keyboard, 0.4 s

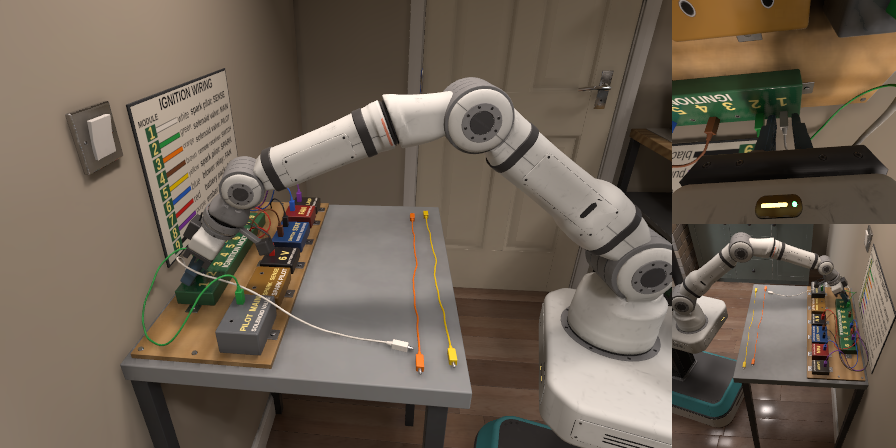R -285 437 667, -56 82 8, -13 0 -99, 22. Base. Camera 1350, -2 46 89, 100 4 0

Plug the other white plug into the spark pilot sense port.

> d27 r40 s4 k1 e1 l4
